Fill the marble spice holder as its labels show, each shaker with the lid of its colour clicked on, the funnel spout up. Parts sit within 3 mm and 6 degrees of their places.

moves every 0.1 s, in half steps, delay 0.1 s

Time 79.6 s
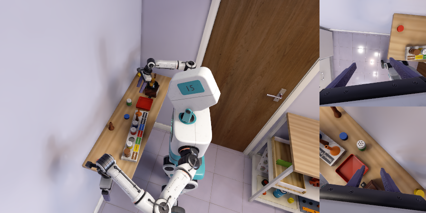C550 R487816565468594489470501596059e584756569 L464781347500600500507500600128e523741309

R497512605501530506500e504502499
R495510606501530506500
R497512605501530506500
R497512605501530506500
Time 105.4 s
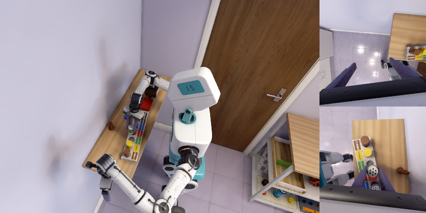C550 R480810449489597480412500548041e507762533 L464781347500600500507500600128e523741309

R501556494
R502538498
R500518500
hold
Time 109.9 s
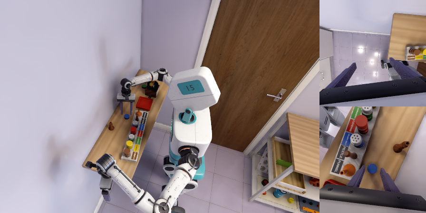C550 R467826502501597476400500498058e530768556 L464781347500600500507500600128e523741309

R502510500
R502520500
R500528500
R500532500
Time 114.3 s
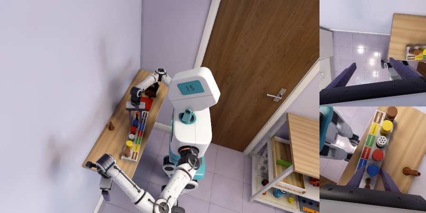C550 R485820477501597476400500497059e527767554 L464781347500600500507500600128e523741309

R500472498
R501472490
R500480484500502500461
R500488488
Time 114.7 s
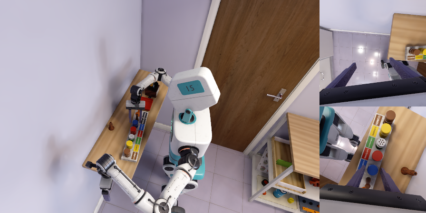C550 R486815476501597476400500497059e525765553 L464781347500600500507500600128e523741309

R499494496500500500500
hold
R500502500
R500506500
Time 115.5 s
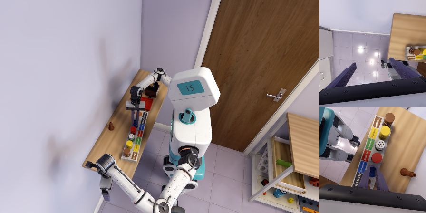C550 R485816475501597476400500498020e525766553 L464781347500600500507500600128e523741309

R500522500
R500532500
R500540500
R500546502
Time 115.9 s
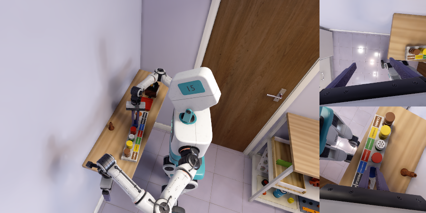C550 R486817475500597476400499498020e525766553 L465781347500600500507500600128e523741309

R500550500
hold
hold
R500518500
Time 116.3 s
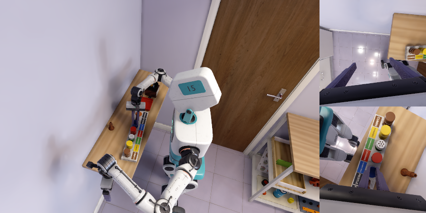C550 R485817475499597476400499498020e525767553 L465781347500600500507500600128e523741309

R500488502
R500470502
R499458506498498502500
R496456531500494502500
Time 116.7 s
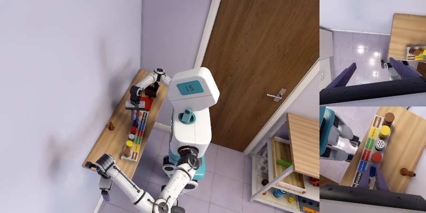C550 R485813475501597476400500497020e525765553 L464781347500600500507500600128e523741309

R491458562502490500500e527474522
R486470587502486500500
R484484601504482499539
R485494609504482499500
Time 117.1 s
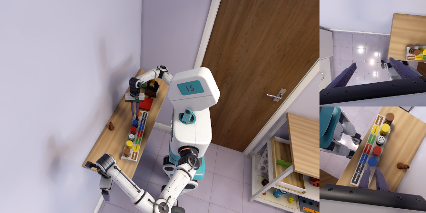C550 R483805490502597477401500489020e532761558 L464781347500600500507500600128e523741309

R485498609504482501500
R489500609504480501500
R493500610504480501500
R498500611504482501500
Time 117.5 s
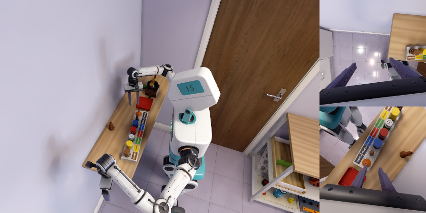C550 R480805515505598480403500474059e541761563 L464781347500600500507500600128e523741309

R502500611506480501500
R508500610506480501500
R511500607504480501500
R517502609504480501500e530492512
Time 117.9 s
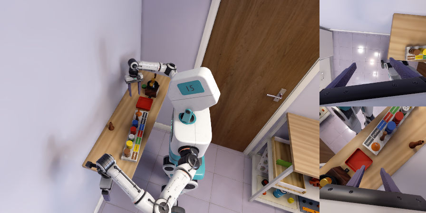C550 R481804539507598484408500460059e548761566 L464781347500600500507500600128e523741309

R523500608504482501500e532490510
R529500607504482501500
R533500604505480503500
R535506602505480503500
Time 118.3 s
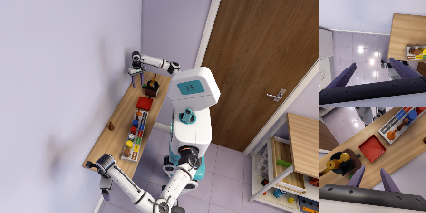C550 R487804563508599486415499447059e555759568 L464781347500600500507500600128e523741309

R536514600504482501500
R533536590504484501500
R527560577504486501500
R518576552504490501500
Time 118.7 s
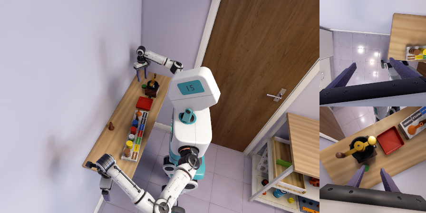C550 R495810584508599489423499437059e560760569 L464781347500600500507500600128e523741309

R508578527
R503562510
R500542502
R498520500
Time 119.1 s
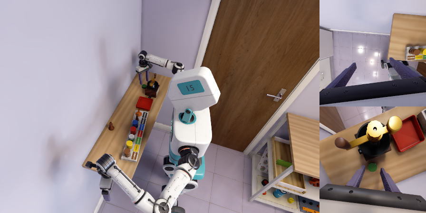C550 R497825590508599491425500434059e561762569 L464781347500600500507500600128e523741309

hold
hold
hold
R500500500
R500506500
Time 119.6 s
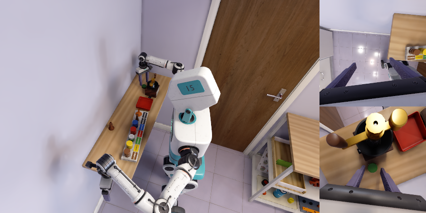C550 R497827590508599491425500434059e562762569 L464781347500600500507500600128e523741309

R502516500
R502524498
R500530500
R500530500
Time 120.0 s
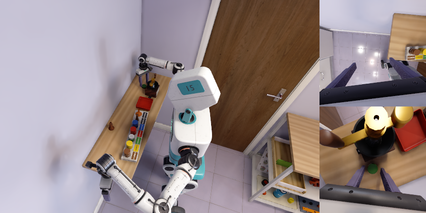C550 R497832590508599491425500434059e562763569 L464781347500600500507500600128e523741309

R500526500
R500518500500498500475
hold
R500502500500500500500
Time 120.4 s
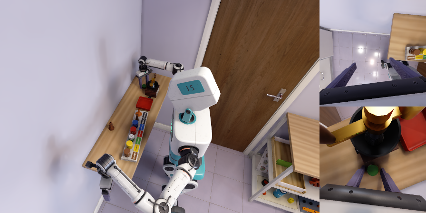C550 R497836590508599491425500434059e561764569 L464781347500600500507500600128e523741309

hold
hold
hold
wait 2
R500486500
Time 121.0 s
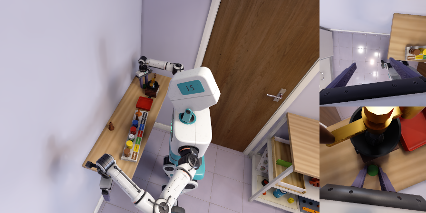C550 R497836590508599491425500434042e561764569 L464781347500600500507500600128e523741309

R500466500
R500442498
R499422494
R498406484500502500500
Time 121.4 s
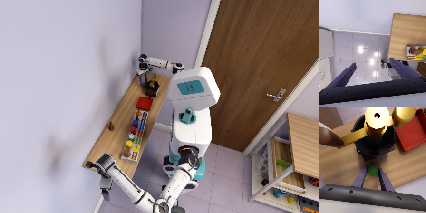C550 R497826590508599491425500434042e562762569 L464781347500600500507500600128e523741309

R498400472
R495408452500504498500
R492426428500504498500
R491456408500506498500
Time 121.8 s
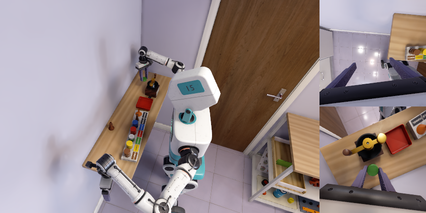C550 R496805581507599491423500436042e560759569 L464781347500600500507500600128e523741309

R489482396498508500500e500492500 Le500502500
R489500393496508501500
R488506391496508501500
R486510389498508498500
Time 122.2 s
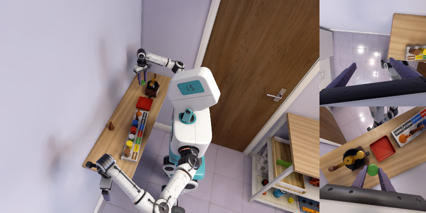C550 R493801559507599491420500440042e560758569 L464781347500600500507500600128e523741309

R486510389498508498500
R486510389498508500500
R488508389498508500500
R488508391496506501500
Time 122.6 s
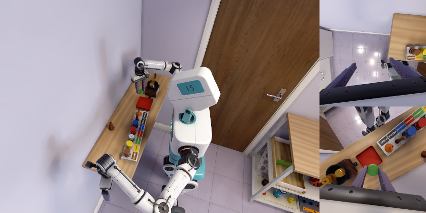C550 R491803534506599491416501445042e551760567 L464781347500600500507500600128e523741309

R486508391496508501500e445498484
R488508391498508498500
R488506391500508500500
R488508391498508500500
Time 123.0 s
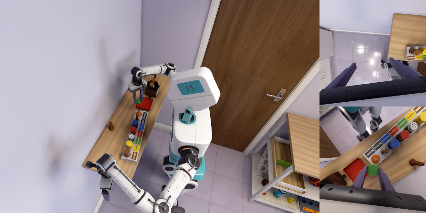C550 R488805510506599490414501450042e537760561 L464781347500600500507500600128e523741309

R486508391498508500500
R487508393498508500500
R487506393498508500500
R488506391498508500500e433492441
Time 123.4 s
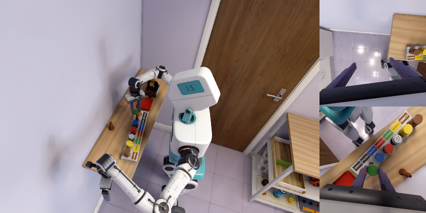C550 R485806486506599490411501455042e521761550 L464781347500600500507500600128e523741309

R488508391498508502500e436492430
R487510393498508502500
R487514397498506500500
R489520411498506500500
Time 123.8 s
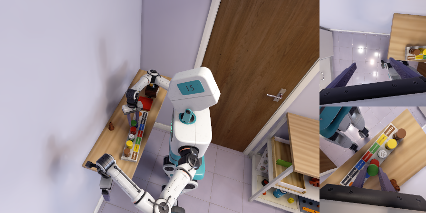C550 R483809461505599489408500461042e507760533 L464781347500600500507500600128e523741309

R492528430500506500500
R496530458
R497528480
R497516494
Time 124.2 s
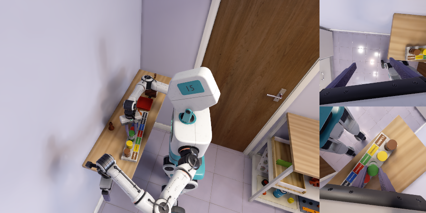C550 R481814448505599490407501463042e502763525 L464781347500600500507500600128e523741309

R500506500
hold
hold
R500502500
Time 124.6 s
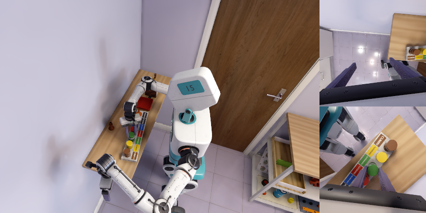C550 R481816448505599489407500463042e502763525 L464781347500600500507500600128e523741309

R500506500
R502512500
R500514500
R500514500
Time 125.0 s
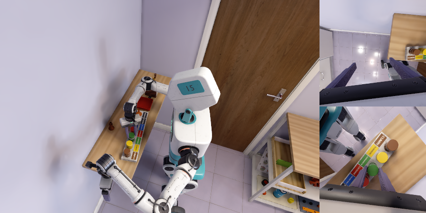C550 R481818448505599489407500463042e502764525 L464781347500600500507500600128e523741309

R500512500498500500517
R500510500
R500506500500500500500
hold
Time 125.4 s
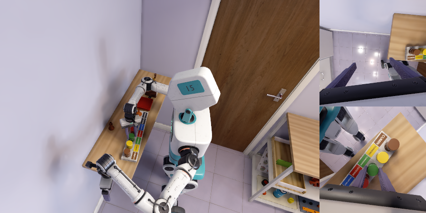C550 R481820448505599488407500463042e503765525 L464781347500600500507500600128e523741309

R500500500
hold
hold
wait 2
R500486500
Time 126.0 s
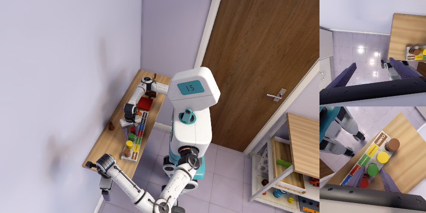C550 R481820448505599489407500463059e503765525 L464781347500600500507500600128e523741309

R500474498
R505474489
R508482483500500500461
R504488487
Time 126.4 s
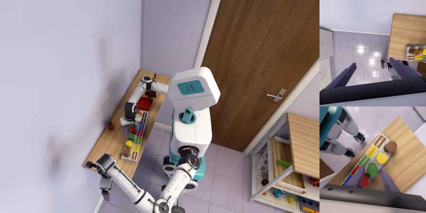C550 R482815446504599489407500463059e502763524 L464781347500600500507500600128e523741309

R501492496
R500498500
R500504500
R500508500
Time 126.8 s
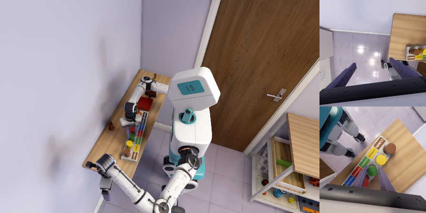C550 R482815445504599489407500463020e502762523 L464781347500600500507500600128e523741309

R500508500
R500510500
R500514500
R500518502
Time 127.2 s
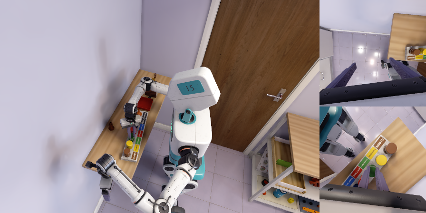C550 R482817445505599489407500463020e502764523 L464781347500600500507500600128e523741309

R500522502
R500532502
R500540502
R500546502
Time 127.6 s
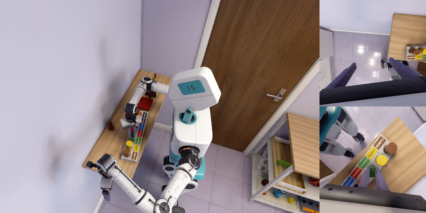C550 R482817445503599488407499463020e502764523 L465781347500600500507500600128e523741309

R500550502
R500550502
hold
hold
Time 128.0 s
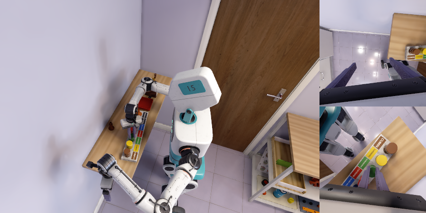C550 R482817445503599489407499463020e502764523 L465781347500600500507500600128e523741309

R500518502
R501488504
R505478509
R515476518498500502540
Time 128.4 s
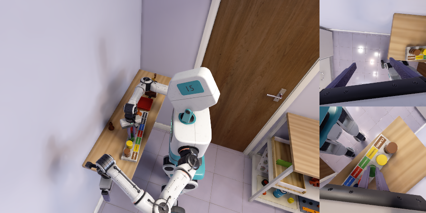C550 R482815446505599489407500464020e502763524 L464781347500600500507500600128e523741309

R527478533500500500540
R531474546500500500540
R539468559500500500540
R548464568500500500540
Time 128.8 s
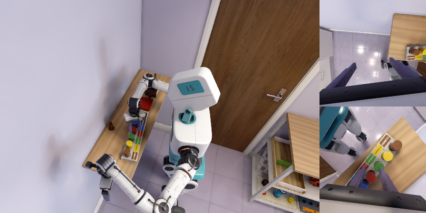C550 R489809456504599489407499464070e507761534 L464781347500600500507500600128e523741309

R552460569500500498540
R553460571500500498538
R551462572
R551462574e563480558
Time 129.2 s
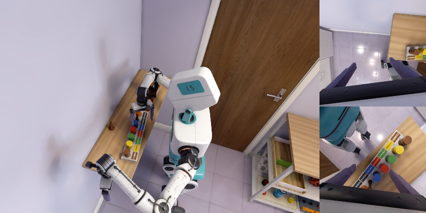C550 R501801472503599488407499464128e519758548 L464781347500600500507500600128e523741309

R551460572e569478557
R550462570
R545466562
R536470553
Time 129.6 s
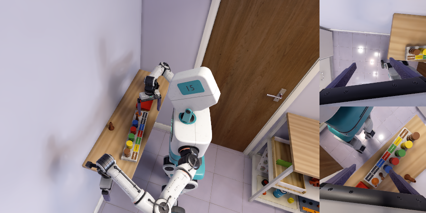C550 R512792487503599488407499464128e535754560 L464781347500600500507500600128e523741309

R525478537
R518488524
R508494511
hold
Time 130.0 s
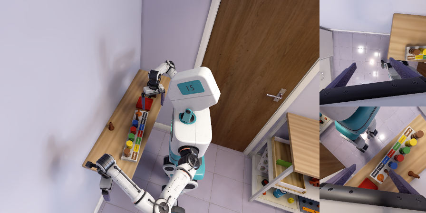C550 R516789493504599488407499464128e541754563 L464781347500600500507500600128e523741309

R500500500
hold
hold
hold
